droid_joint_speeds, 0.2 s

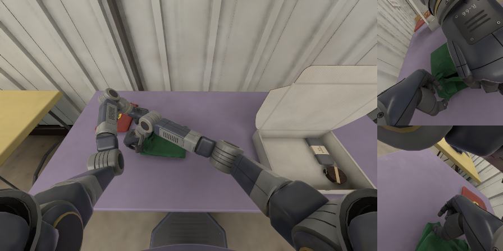R joints -25 54 -51 50 55 -58 -28, 433 257 31, 0 -1 -100, 9 100 -1, 12, tips 15 28 124, 15 66 125, 7 43 74, -10 40 66, -22 39 60. L joints 18 49 -4 45 40 -100 -95, 568 239 31, 0 -1 -100, -9 100 -1, 13, tips 15 -27 124, 15 -67 125, 6 -44 74, -10 -40 66, -22 -39 60. Torso joints 531. Base. Camera 109 2 640, 61 0 -79, 0 -100 0

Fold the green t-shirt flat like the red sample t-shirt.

[-0.05, -0.07, 0.11, -0.06, 0.13, 0.25, -0.16, 0.87, 0.000, 0.000, 0.000, 0.000, 0.000, 0.000, 0.000, 0.000, 0.000, 0.000, 0.000, 0.000, 0.000, 0.000, 0.000, 0.06, 0.05, -0.09, -0.01, -0.15, 0.00, -0.01, 0.86, 0.000, 0.000, 0.000, 0.000, 0.000, 0.000, 0.000, 0.000, 0.000, 0.000, 0.000, 0.000, 0.000, 0.000, 0.000, 0.000, 0.000, 0.000, 0.00]
